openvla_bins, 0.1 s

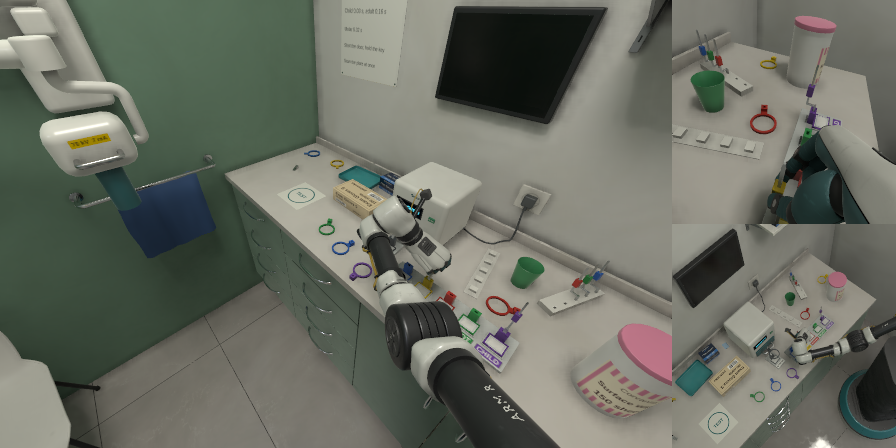R 284 111 754, 34 48 81, 65 50 -58, 1, tips 16 36 125, 16 59 125, 7 45 62, -10 43 56, -22 42 51. Base. Camera 669, 0 -77 -64

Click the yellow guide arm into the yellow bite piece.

128 130 129 128 128 128 1 129 133 125 129 124 126 128 128 129 128 128 128 128 128 128 128 128 128
